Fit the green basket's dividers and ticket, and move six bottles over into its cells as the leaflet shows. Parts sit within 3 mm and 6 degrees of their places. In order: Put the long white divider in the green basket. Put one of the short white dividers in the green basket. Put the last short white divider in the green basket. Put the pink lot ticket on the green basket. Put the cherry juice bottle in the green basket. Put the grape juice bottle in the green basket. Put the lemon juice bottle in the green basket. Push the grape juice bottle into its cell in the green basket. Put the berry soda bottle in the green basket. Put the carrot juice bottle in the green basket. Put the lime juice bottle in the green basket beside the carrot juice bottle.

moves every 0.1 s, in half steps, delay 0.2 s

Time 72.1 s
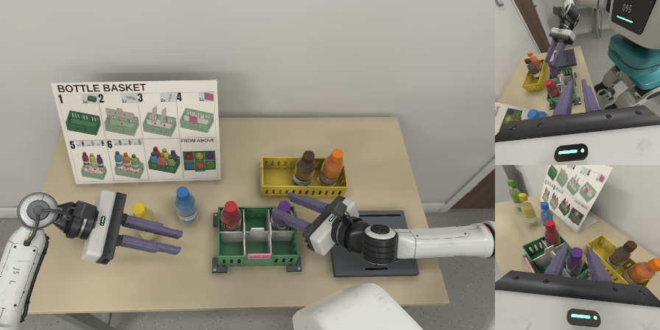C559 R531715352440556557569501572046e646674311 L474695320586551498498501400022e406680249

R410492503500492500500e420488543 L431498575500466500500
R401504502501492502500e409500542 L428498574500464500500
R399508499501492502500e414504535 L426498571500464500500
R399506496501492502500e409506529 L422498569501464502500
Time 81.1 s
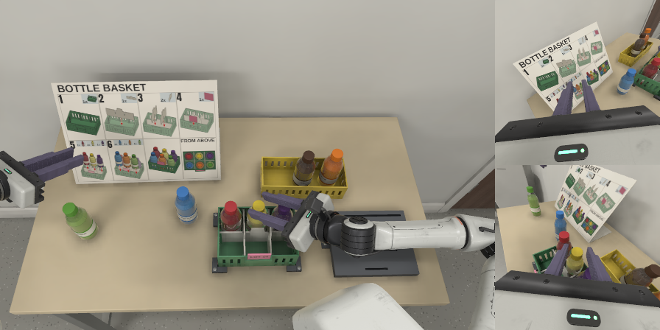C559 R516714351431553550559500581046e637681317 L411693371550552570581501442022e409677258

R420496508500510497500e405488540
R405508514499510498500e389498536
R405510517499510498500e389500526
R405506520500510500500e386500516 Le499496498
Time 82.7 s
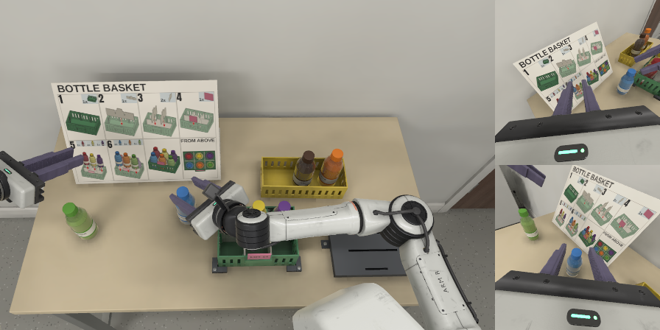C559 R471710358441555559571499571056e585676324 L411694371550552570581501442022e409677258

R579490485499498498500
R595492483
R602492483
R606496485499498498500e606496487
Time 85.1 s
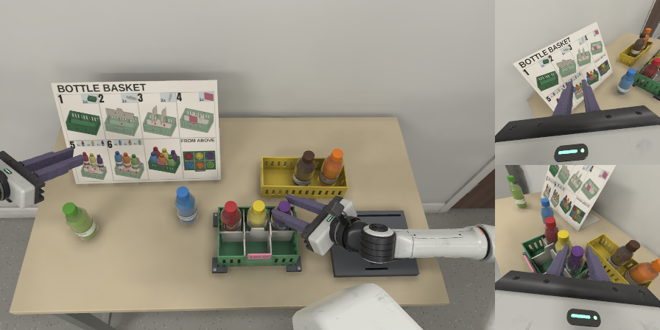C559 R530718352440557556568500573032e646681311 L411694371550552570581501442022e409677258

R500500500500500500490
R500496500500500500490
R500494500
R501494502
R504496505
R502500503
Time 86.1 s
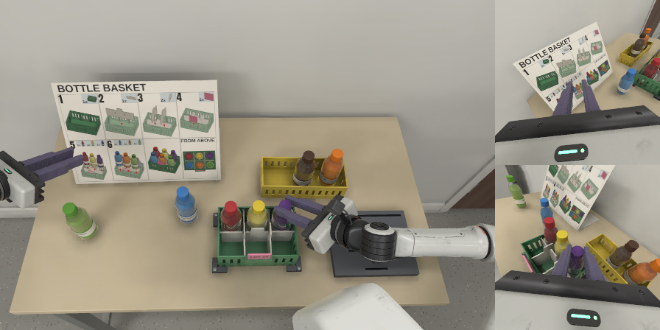C559 R531718353440557556568500573029e646681311 L411694371550552570581501442022e409677258

R502500499500500500517
hold
R500500500
hold
hold
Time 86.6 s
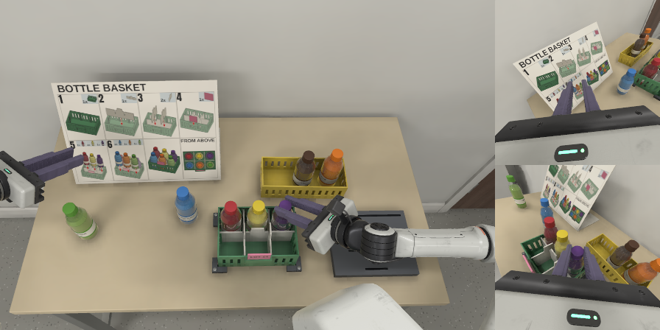C559 R531718353440557556568500573029e647681311 L411694371550552570581501442022e409677258

hold
hold
hold
R502488499
R500472497500500500510
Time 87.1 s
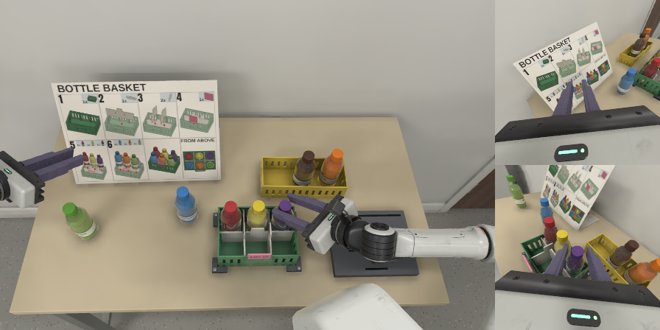C559 R531718353440557556568500573046e647681311 L411694371550552570581501442022e409677258

R489454498
R468448501e473464521
R438466507500498500500e442474536
R413490511500496500500e417492546
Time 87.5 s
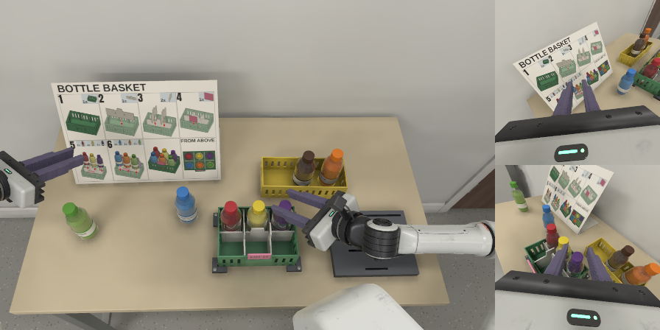C559 R529710352440557556568500573056e646678311 L411693371550552570581501442022e409677258

R404502513e410498543
R404506513501498502500e407502536
R403506511501496502500e406506529
R400506511501496502500e411504522
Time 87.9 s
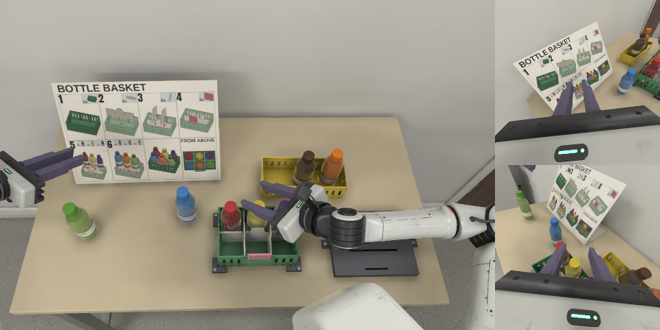C559 R510708355439557555566500575056e629674320 L411694371549552570581501442022e409677258

R402506509e406506516
R403506508501498502500e406506509
R409504509501496502500e418502502
R420506508
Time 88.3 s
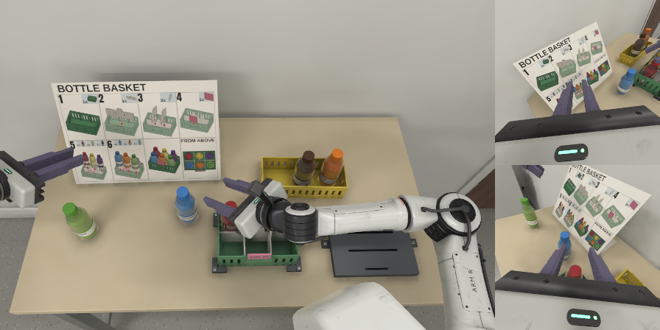C559 R488709357437557553565500576056e608675325 L411693371550552570581501442022e409676258

R444500505
R465498504
R485500504
R496502501
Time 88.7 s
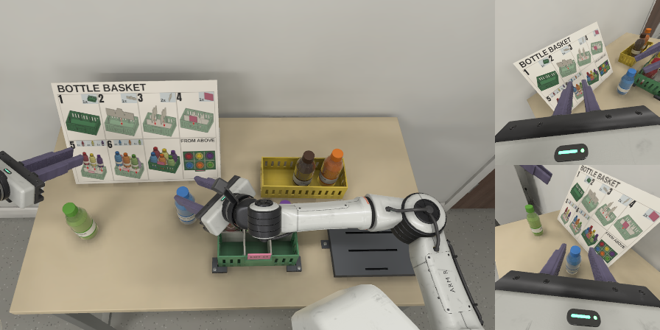C559 R472710358436556552564500577056e591675325 L411693371549552570581501442022e409678258

hold
hold
hold
R495510504
R490522507
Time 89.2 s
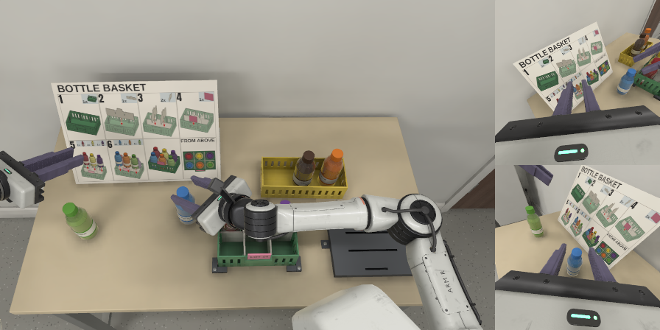C559 R471710358436556553563500577056e589676325 L411693371550552570581501442022e409678258

R486532511
R484534512
R487528510
R492520506501498502500
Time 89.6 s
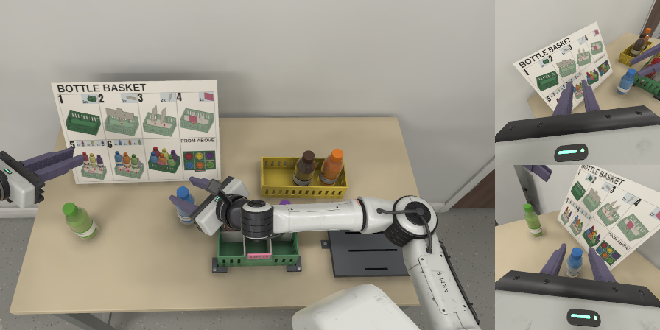C559 R469714360436556553564500577056e588679325 L411694371550552570581501442022e409678258

R495512504
R500504503500500500500
hold
R499498498500500500460
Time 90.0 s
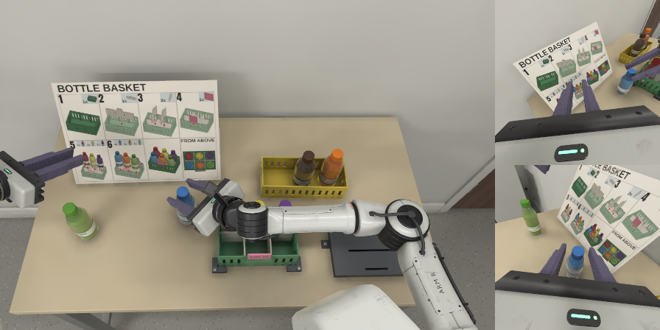C559 R467719362435555552563500578056e586682325 L411694371550552570581501442022e409678258

R500498500500500500460
R500500500500500500460
R500500500500500500460
R500500500500500500469
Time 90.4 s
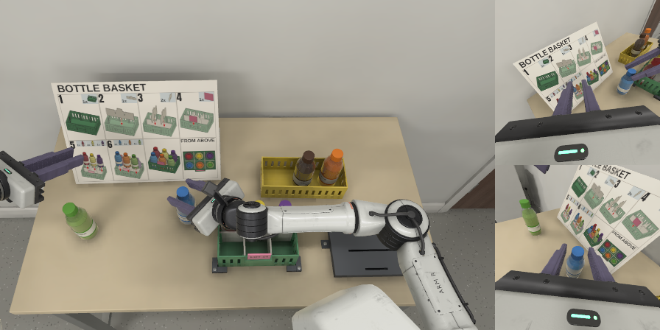C559 R467719362435556552563500578031e586682325 L411693371550552570581501442022e409678258

hold
R500498500
R500488500
R502470499
R501442494
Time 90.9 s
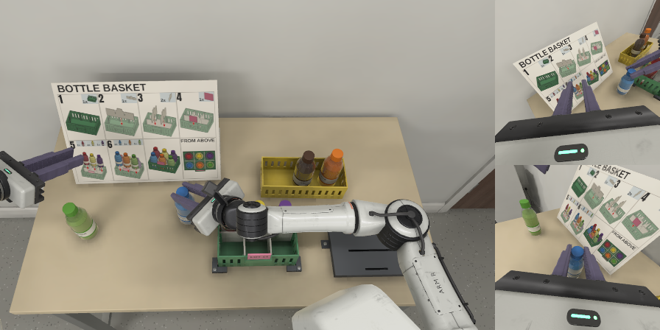C559 R467719362435556552563500578029e586682325 L411694371550552570581501442022e409678258

R504424485
R511426459501498502500e514452499
R520438434501494502500
R534458422500490500500
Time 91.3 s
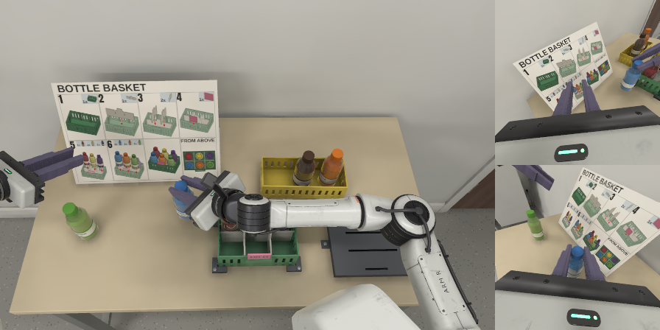C559 R468706359435556552563500578029e586676324 L411694371550552570581501442022e409678258

R548474421500488500500
R567480436500490500500
R582480453500490500500
R585482466500490500500
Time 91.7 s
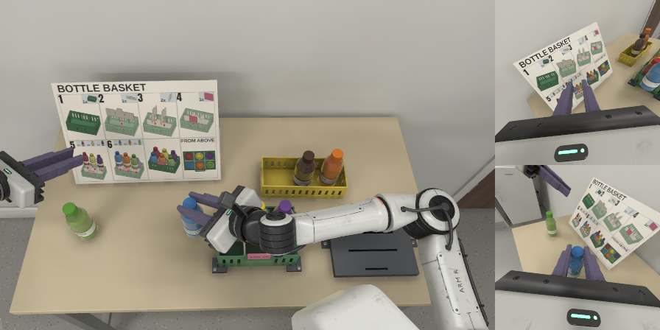C559 R477698342432556547557500582029e594669325 L411694371550551570581501442022e409678258

R579486478500494500500e583492490
R557490489500496500500
R536494495
R516498498
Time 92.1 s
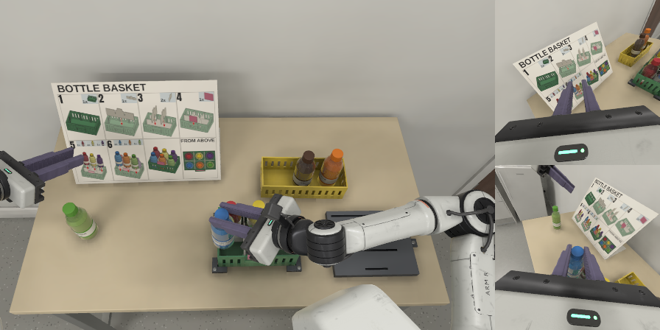C559 R496694335429556543552500586029e616668323 L411693371550551570581501442022e409678258

R506500501
hold
R500498500
hold
hold
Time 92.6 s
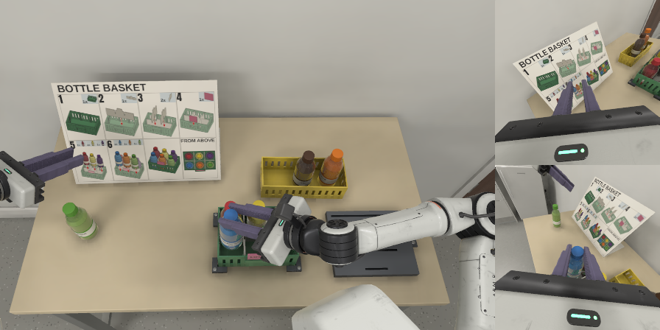C559 R498694335429556543551500586029e618668323 L411694371550552570581501442022e409678258

R503510500
R503522500500500503500
R503532500
R502538499
R502544499
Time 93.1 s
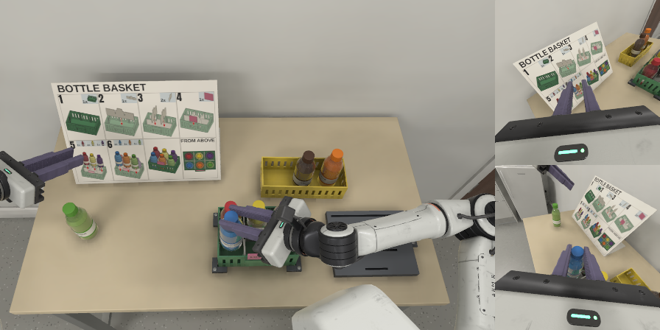C559 R498697335428555543551501586029e619670323 L411694371550552570581501442022e409678258

R500550500
R500556500e501532502
R500556497e503528500
R502544499
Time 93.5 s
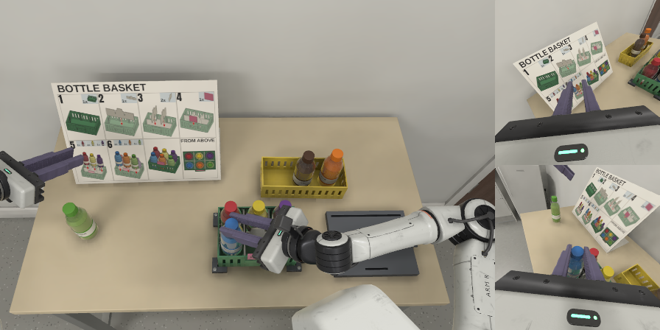C559 R498708335428555543552501586029e619677324 L411694371550552570581501442022e409678258

R500530500
R500516500
R502512499500500500517
hold
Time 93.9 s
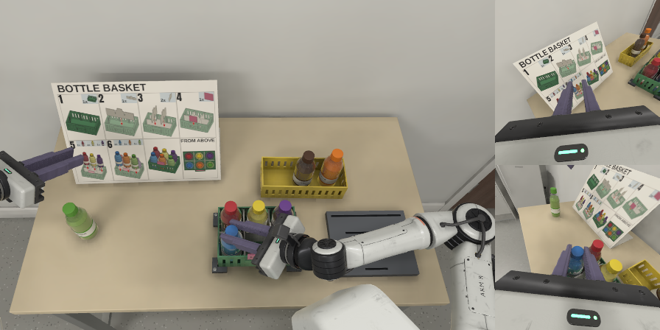C559 R498717335428555543551501586029e620683323 L411693371550552570581501442022e409678258

R500500500
hold
R500500500
hold
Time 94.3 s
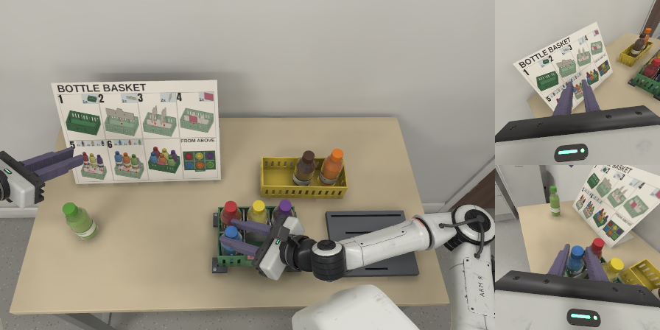C559 R498718335428555543551501586046e620684323 L411693371550552570581501442022e409678258

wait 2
R505488496
R512474496500500500510
R524458499500502500500
R536450508500508500500
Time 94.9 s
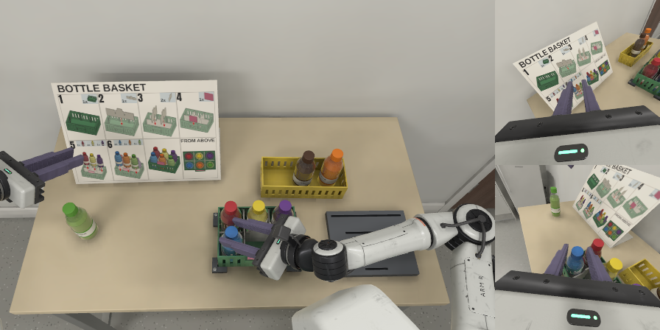C559 R499716334428555543552501586046e620683323 L411694371550552570581501442022e409678258

R554464534500518500500e540470487
R569484558499526498500
R577498572499530498500
R577502575499532498500
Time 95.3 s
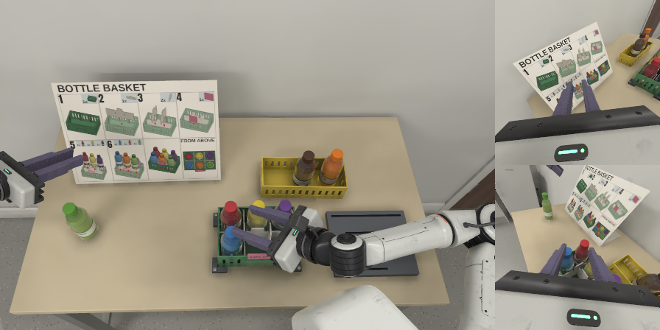C559 R509707339433555550560501580056e626677321 L411694371550551570581501442022e409678258

R578504574499534498500
R579504571500534497500e534494485
R582504568500532497500
R584504567499530498500
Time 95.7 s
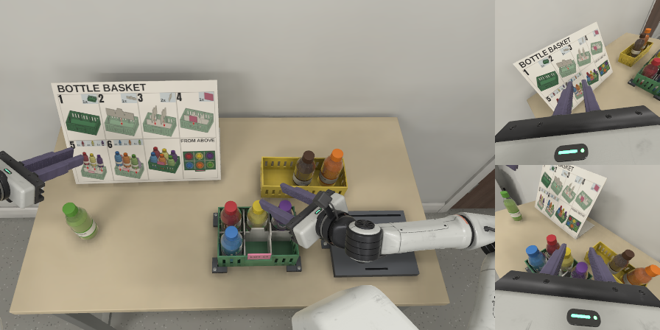C559 R526708356447556564578501563056e636678317 L411694371550552570581501442022e409678258

R585504566499530498500
R586502563499530498500
R586502560499528498500e524496482
R585502559500528500500e522498483
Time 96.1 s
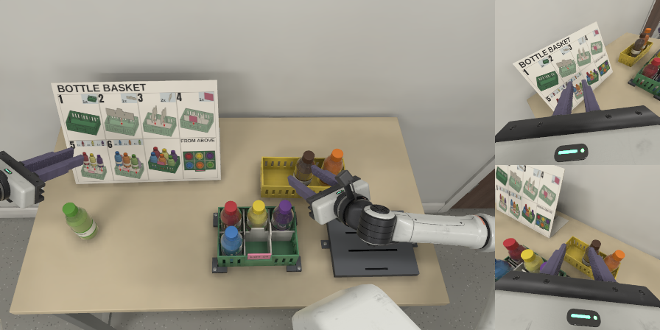C559 R545709371464557574590500544056e643678313 L411694371550552570581501442022e409678258

R581500554500526500500e521502484
R571500547499522498500e516498488
R550502532499516498500
R532500519500510500500
